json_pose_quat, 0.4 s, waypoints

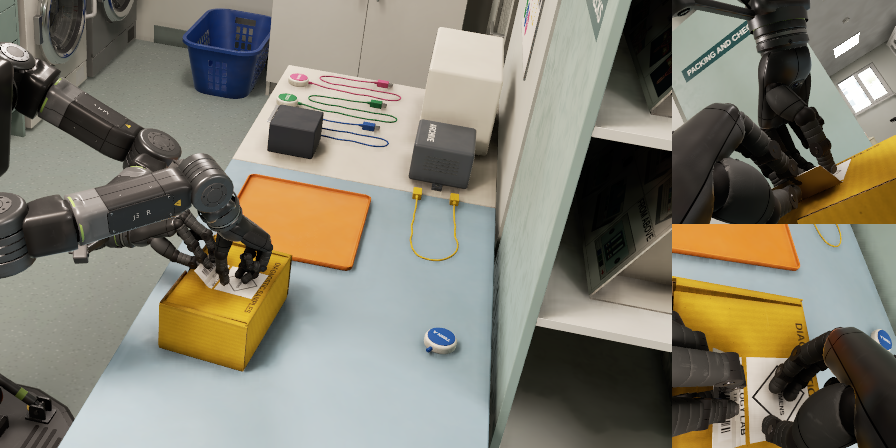R 614 -115 968, -8 -10 -99, 65 75 -13, 19, tips 15 30 124, 23 63 125, 6 65 125, -10 40 66, -21 39 60. L 561 -98 976, 86 -6 -50, -50 -5 -86, 0, tips 14 -36 124, 23 -47 125, 5 -51 125, -10 -43 56, -22 -42 51. Base. Camera 904 -1342 1853, -9 85 -52, 98 18 12
{"right": {"position": [0.614, -0.115, 0.968], "rotation": [0.021, -0.348, -0.935, 0.060], "gripper": 0.019, "thumb": [0.015, 0.030, 0.124], "index": [0.023, 0.063, 0.125], "middle": [0.006, 0.065, 0.125], "ring": [-0.010, 0.040, 0.066], "little": [-0.021, 0.039, 0.060]}, "left": {"position": [0.561, -0.098, 0.976], "rotation": [0.324, -0.617, 0.609, -0.380], "gripper": 0.000, "thumb": [0.014, -0.036, 0.124], "index": [0.023, -0.047, 0.125], "middle": [0.005, -0.051, 0.125], "ring": [-0.010, -0.043, 0.056], "little": [-0.022, -0.042, 0.051]}, "base": [0.000, 0.000, 0.000]}

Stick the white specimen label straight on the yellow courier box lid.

{"right": {"position": [0.612, -0.115, 0.963], "rotation": [0.025, -0.346, -0.935, 0.065], "gripper": 0.022, "index": [0.024, 0.068, 0.126], "middle": [0.007, 0.066, 0.127], "ring": [-0.010, 0.040, 0.067]}, "left": {"position": [0.570, -0.099, 0.979], "rotation": [0.323, -0.617, 0.607, -0.382], "gripper": 0.009, "thumb": [0.015, -0.030, 0.124], "index": [0.023, -0.054, 0.124], "middle": [0.005, -0.059, 0.125], "ring": [-0.010, -0.043, 0.059], "little": [-0.021, -0.040, 0.053]}}
